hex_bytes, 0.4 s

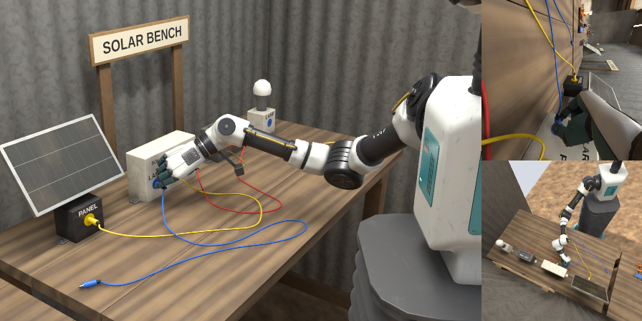R -195 636 1282, -67 66 35, -46 -1 -89, 0, tips 20 38 123, 15 59 127, 7 45 63, -10 43 56, -22 42 51. Base. Camera 1539, 1 40 91, 100 -2 0

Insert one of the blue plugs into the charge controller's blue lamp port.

82180F7F2800800800E107EE7288287EA8EF8158017EC8278017F882B8007EA8148047FD800
